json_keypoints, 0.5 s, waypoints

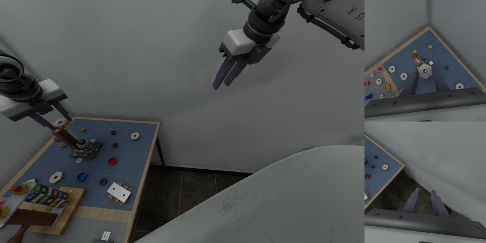R 428 -320 1135, 37 0 -93, 0 -100 0, 39. L 610 254 1018, 32 19 -93, 50 -86 -1, 43. Base. Head -25 48. Camera 141 -33 1358, 61 -28 -74, -42 -91 0
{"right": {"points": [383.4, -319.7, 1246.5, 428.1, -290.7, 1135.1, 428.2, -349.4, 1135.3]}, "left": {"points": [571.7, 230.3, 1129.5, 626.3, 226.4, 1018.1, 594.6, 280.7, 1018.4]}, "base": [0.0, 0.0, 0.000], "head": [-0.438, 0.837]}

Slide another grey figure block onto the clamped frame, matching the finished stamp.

{"right": {"points": [383.5, -319.7, 1246.5, 428.2, -290.7, 1135.0, 428.3, -349.4, 1135.2]}, "left": {"points": [572.6, 232.4, 1062.8, 622.9, 230.8, 950.7, 596.7, 276.9, 950.9]}, "head": [-0.437, 0.837]}
